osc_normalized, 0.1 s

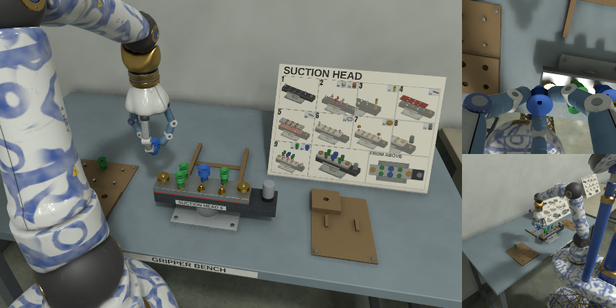R 436 -27 1023, 1 1 -100, -51 -86 -1, 24, tips 0 -19 146, 18 11 146, -17 10 146. Base. Camera -243 -196 1494, 81 -1 -59, 0 -100 1

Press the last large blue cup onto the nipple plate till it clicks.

[-0.066, -0.125, 0.004, 0.006, 0.002, -0.105, 0.88, 0.000, 0.000, 0.000, 0.000, 0.000, 0.000, 0.000, 0.000, 0.000, 0.000, 0.000, 0.000]
